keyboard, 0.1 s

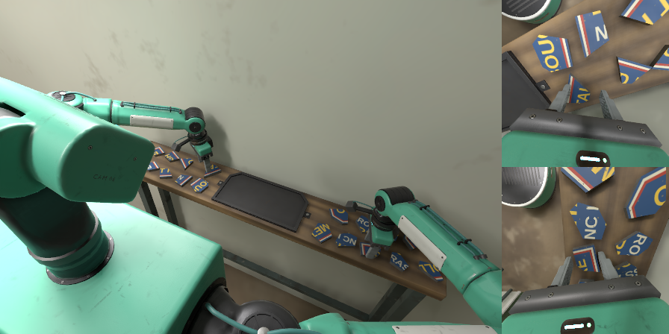R 362 749 464, -1 100 1, 24 0 97, 50. L -178 740 822, 6 100 4, -52 0 86, 57. Base. Camera 780, 0 68 74, 100 0 0

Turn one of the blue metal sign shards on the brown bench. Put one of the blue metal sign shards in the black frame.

R> f3 L> d5 f2 s1
